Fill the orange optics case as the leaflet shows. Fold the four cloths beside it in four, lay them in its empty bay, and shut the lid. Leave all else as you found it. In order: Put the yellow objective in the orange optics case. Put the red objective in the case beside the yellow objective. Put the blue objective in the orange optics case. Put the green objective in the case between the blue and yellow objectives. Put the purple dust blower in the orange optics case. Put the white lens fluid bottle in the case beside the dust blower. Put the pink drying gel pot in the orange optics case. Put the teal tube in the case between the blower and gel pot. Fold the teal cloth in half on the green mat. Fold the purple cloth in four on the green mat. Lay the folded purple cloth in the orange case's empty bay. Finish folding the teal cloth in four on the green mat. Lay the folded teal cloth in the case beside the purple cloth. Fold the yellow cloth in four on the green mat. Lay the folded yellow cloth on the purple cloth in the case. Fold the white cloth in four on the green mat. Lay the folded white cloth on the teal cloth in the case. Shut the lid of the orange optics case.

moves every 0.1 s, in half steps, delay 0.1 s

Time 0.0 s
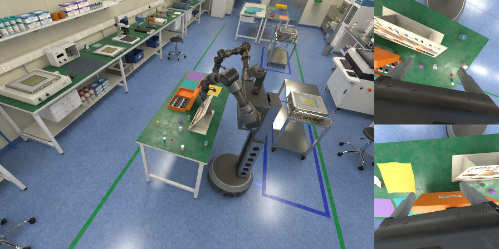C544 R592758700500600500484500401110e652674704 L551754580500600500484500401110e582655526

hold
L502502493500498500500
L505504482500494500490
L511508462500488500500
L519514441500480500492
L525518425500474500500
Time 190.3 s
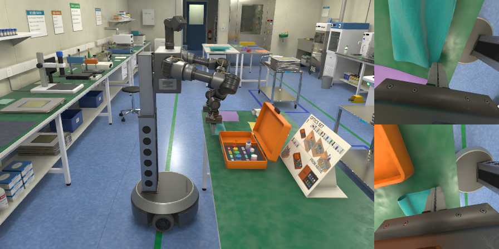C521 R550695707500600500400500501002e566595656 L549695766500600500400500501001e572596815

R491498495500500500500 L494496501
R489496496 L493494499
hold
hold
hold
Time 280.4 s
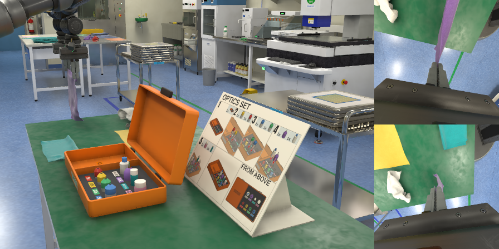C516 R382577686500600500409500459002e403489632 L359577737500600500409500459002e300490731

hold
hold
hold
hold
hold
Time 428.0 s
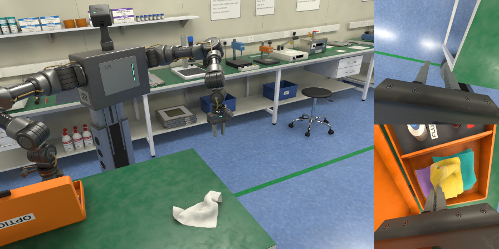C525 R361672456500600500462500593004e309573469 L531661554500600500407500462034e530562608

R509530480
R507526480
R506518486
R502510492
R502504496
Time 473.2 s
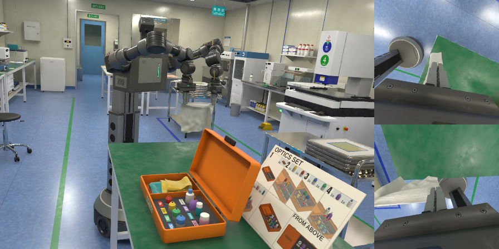C515 R508593714501600500412501452003e460505676 L553595739499600500548500412003e554503795

R496500502 L503498506 B479499540
B478499543
B476499546
B474499550
B472499553
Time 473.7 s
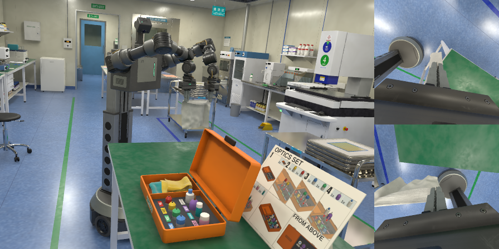C515 R509593734501600500420501440003e468505691 L551595765499600500560500420003e542503823

R496498500 B469498558
L501498506 B468498561
B466498564
B465498566
B464498568
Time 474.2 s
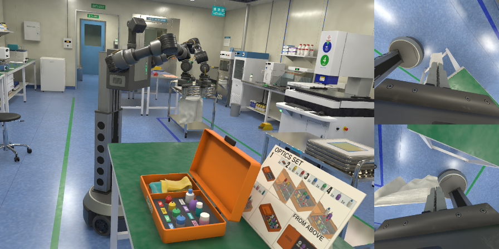C515 R505593768501600500437501422003e475505713 L538595809499600500578500437003e519503859

B463497571
B461497575
B460497575
B459497577
L498498502502498500500 B458497580
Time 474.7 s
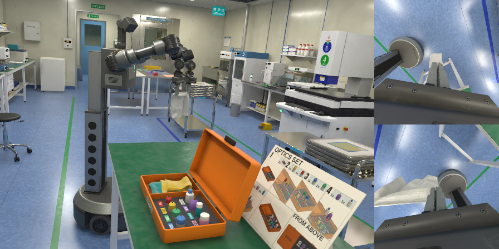C515 R491593803500600500461501408003e477505742 L511596851500600499592500461003e479503894

R498500496 B457496582
B456496584
B456496583
B455496583
B454496586
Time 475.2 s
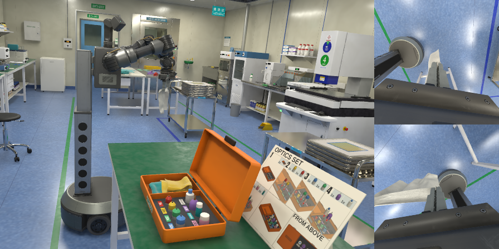C515 R463593837500600500492500400002e469505775 L467595889500600499600500492003e425503919

L500498500 B454496587
B455496586
B454496587
B454496586
B455496585
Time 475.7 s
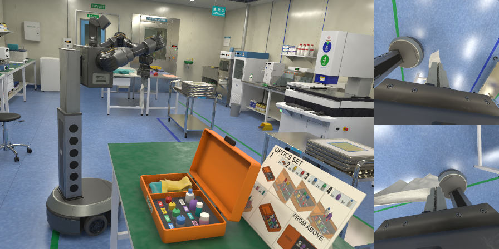C515 R424593862500600500525500403002e450505804 L411595912500600499597500525003e361503927

B455496586
B455496586
B455496584
B457496582
B458496580
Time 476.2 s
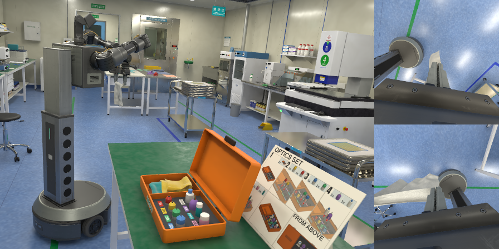C515 R380593872500600500555500416002e423505826 L351595915500600499584500555003e299503913

B458496579
B458496578
B460496575
B461496572
B462496570
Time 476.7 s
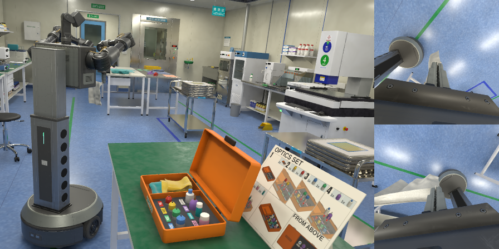C515 R338593868500600501578500437003e393505838 L298595901500600499563500577003e249503883

R506500497 B463496567
B465497563
B466497560
B468497557
B470497552
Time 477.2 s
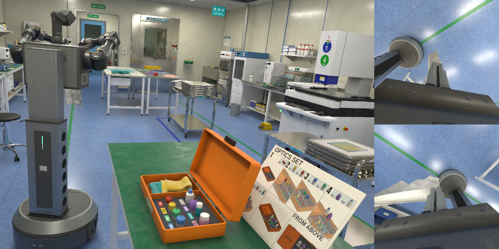C515 R304593855500600500591501460003e365505840 L256595876500600499541500591003e213503845

L498500502 B472498547
B474498543
B475498541
R506500499 L500500502 B477499537
B479499534
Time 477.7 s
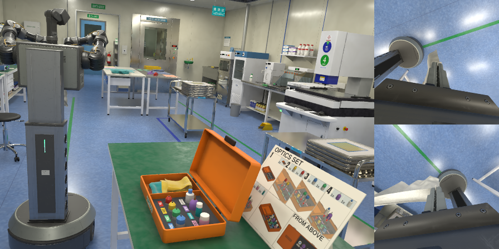C515 R282593839499600500598501479003e343505837 L231595851500600500522500598003e194503810

B481499531
B483499528
B485499525
B488499521
B490499518
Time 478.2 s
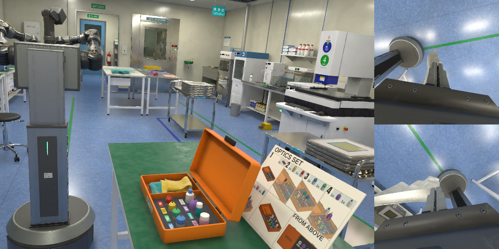C515 R270593827499600500600501490003e330505831 L218595832500600500510500600003e186503786

L498500502 B492499515
R504500502 L498500502 B494499511
B496499508
hold
B497499503
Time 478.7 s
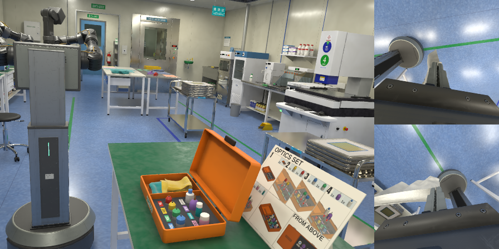C515 R267593823499600500600501495003e326505829 L215595825500600500506500600003e184503776

B491499502
B482499500
B474500496
B467500491
R507498495 L502496496502500502500 B459500490
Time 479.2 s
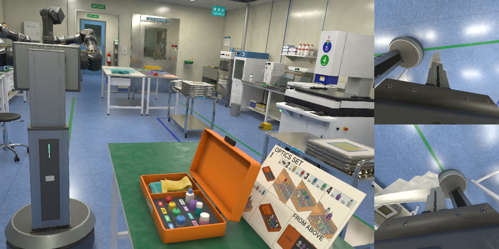C515 R267593814500600500600500497003e326505823 L215596816501600499504501600003e185503767

B453501490
B448501489
B442502491
B438502493
B434502495
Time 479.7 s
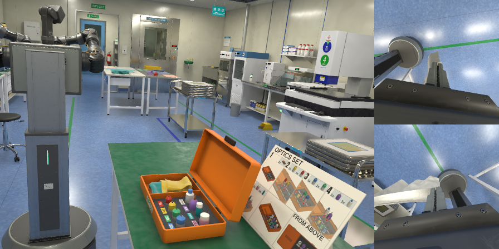C515 R278593788499600500600501495003e336505798 L226596791501600500505500600003e194503744

B431502496
B429502497
B428502498
B429502500
L496500500 B429502501
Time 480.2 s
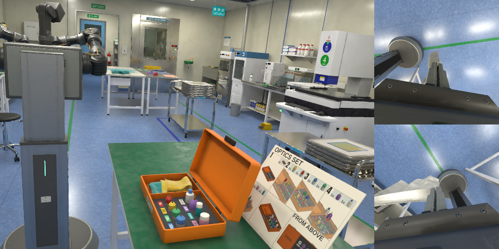C515 R292593753499600500600501494003e350505762 L240595756500600500506500600003e207503710

B432501502
B434501502
B438501502
B443501501
B448501502
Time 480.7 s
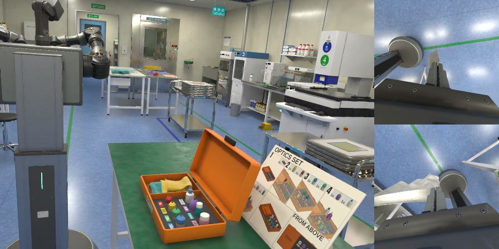C515 R304593719499600500600501494003e362505728 L252595722500600500507500600003e219503676

B455501502
B461501502
B470501502
B477501502
B484501502
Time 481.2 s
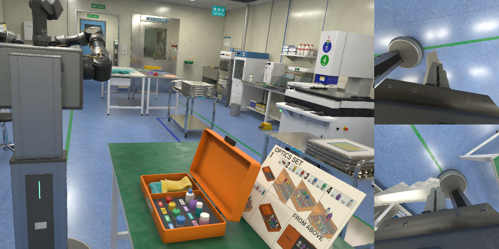C515 R311592698499600501600501494003e369505706 L259595702500600500507500600003e227503654

B492501501
B498501498
B500501490
B501501480
B501501472
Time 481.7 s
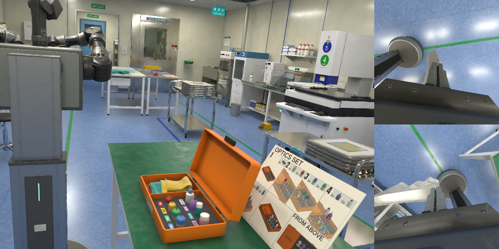C515 R312593696500600500600500493003e371505702 L260596700501600500508500600003e228503650

L502498500 B500501464
R508500499 B500501457
L500498500 B500501451
L498500502 B500501445
R504500500 B500501440
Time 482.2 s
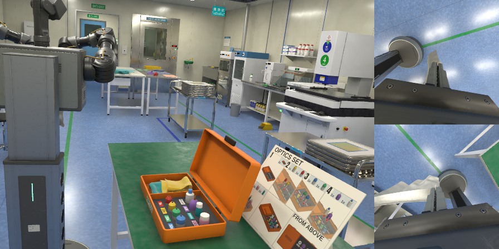C515 R331593700499600500597501478003e388505697 L280595712501600500523500597003e239503666

B501501434
B501501429
B500501425
B500501422
L500498500 B501501421
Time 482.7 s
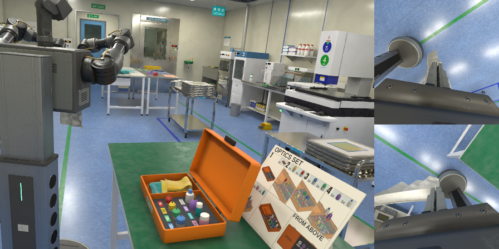C515 R362593699499600500588501453003e415505682 L316595724500600500547500588003e264503690

B501501418
B501501417
B501501416
B501501418
B501501420
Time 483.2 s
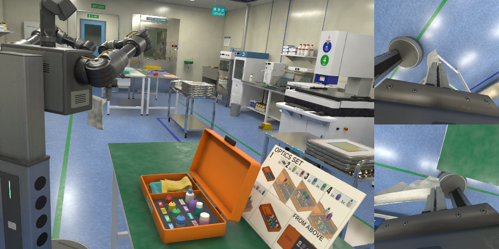C515 R397593688500600501570501428002e442505656 L361595726500600500572500570003e300503709

B501501421
B501501426
L496500502 B501501428
L496500502 B501501433
B501501439
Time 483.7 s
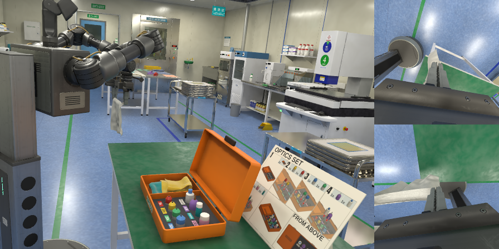C515 R425593669500600501547501412002e459505624 L401595715500600500589500546003e339503716

B501501445
B501501451
B501502459
L496500504 B501502466
R498500500 L495500505 B501502474
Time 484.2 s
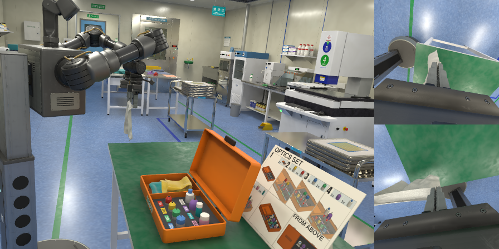C515 R439593652500600501530501404002e465505600 L424595702500600500596500529003e365503714

B501502482
B501502490
R498500500 L497498506
hold
L498500504
